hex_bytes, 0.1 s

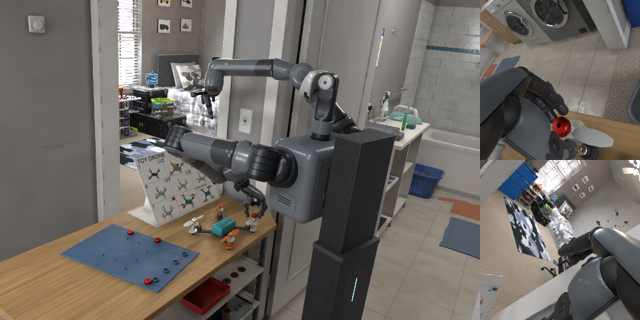R -109 357 1726, 11 90 41, -30 -37 88, 96, tips 17 -13 122, 29 106 123, 6 107 125, -18 107 121. L 121 739 1491, -2 100 3, -98 -2 -20, 33, tips 17 -22 124, 26 -72 125, 6 -72 125, -13 -40 67. Base. Camera 828, 3 32 95, 100 -8 0

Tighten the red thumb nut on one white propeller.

8008008008008008000008008008008008008008008008008008008007F57D7802800800800BA57FF7C08007EE861800800848801800800800800800800
